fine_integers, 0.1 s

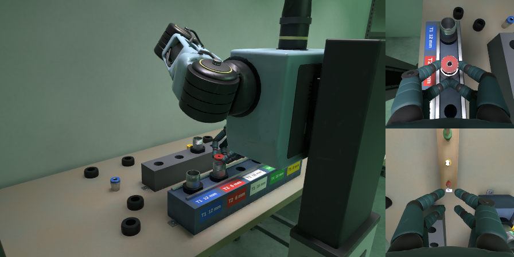R 384 -400 115, 0 0 -100, -100 0 0, 17, tips 18 -17 131, 19 17 131, -19 16 131, -19 -17 131. L 234 -1 142, 2 60 -80, 100 -3 0, 24, tips 18 20 130, 19 -20 131, -19 -5 125, -19 4 125. Base. Camera -297 597 490, 71 -63 -31, -66 -75 2
38365,-40010,11540,-22246,22140,11,1693,1848,-1659,13149,1857,1655,13131,-1857,1643,13115,-1857,-1661,13089,23449,-83,14183,-18776,-18247,-6288,2355,1824,1952,13019,1857,-2023,13089,-1857,-499,12505,-1857,449,12509,0,0,0

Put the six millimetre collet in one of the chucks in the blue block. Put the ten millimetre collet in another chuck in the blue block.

38347,-40000,11549,-22250,22144,6,1675,1848,-1671,13153,1857,1646,13136,-1857,1672,13171,-1857,-1603,13134,23500,-185,13155,-18785,-18268,-6284,866,1837,-1212,11471,1857,2722,9415,-1857,2312,10365,-1857,-2400,10291,12,8,0
